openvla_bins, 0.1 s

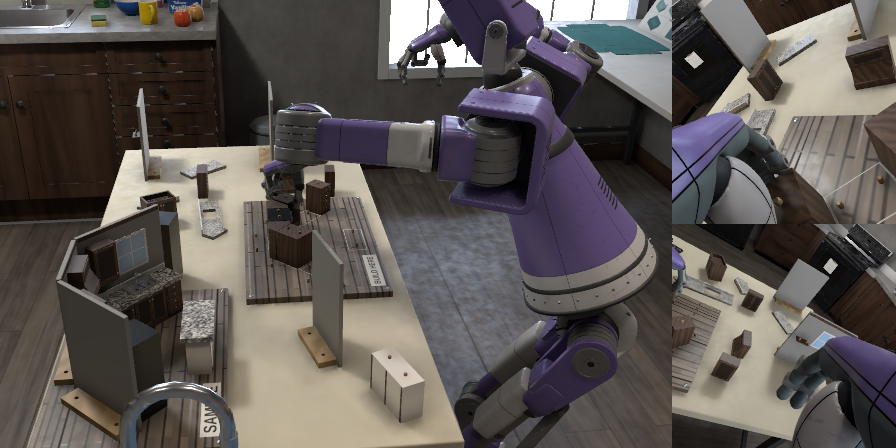R 211 -351 1937, -1 90 45, -98 -10 18, 63, tips 15 7 124, 23 86 125, 6 85 125, -10 40 66. L -114 -51 1799, 0 89 45, 79 28 -55, 42, tips 15 -18 124, 24 -74 126, 6 -74 125, -10 -44 55. Base. Camera 831, 1 -90 -44

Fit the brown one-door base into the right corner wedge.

128 128 128 128 128 128 169 128 128 128 128 128 128 128 128 128 128 128 128 128 129 129 128 128 128 71 128 128 128 128 128 128 128 128 128 128 128 128 128 128 128
